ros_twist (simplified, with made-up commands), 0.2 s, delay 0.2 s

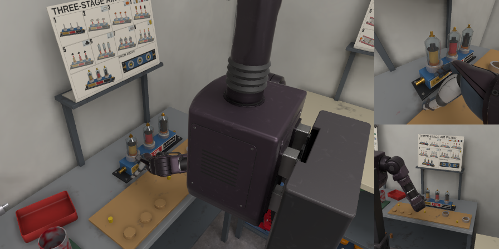R 488 -181 73, 61 30 -73, 44 -90 0, 66, tips 13 -1 105, 19 73 106, 5 81 105, -8 34 56, -18 33 50. Base. Camera -91 411 852, 42 -70 -58, -85 -53 2

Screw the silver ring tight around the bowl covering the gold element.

twist: {linear: {x: 0.135, y: -0.122, z: 0.004}, angular: {x: -0.04, y: 0.05, z: 0.08}}
gripper: {position: 0.069}
thumb: {thumb_x: 0.000, thumb_y: 0.000, thumb_z: 0.000}
index: {index_x: 0.000, index_y: 0.031, index_z: -0.004}
middle: {middle_x: 0.000, middle_y: 0.000, middle_z: 0.000}
ring: {ring_x: 0.000, ring_y: 0.000, ring_z: 0.000}
little: {little_x: 0.000, little_y: 0.000, little_z: 0.000}
cmd_vel: {linear: {x: 0.001, y: 0.000}, angular: {z: 0.00}}
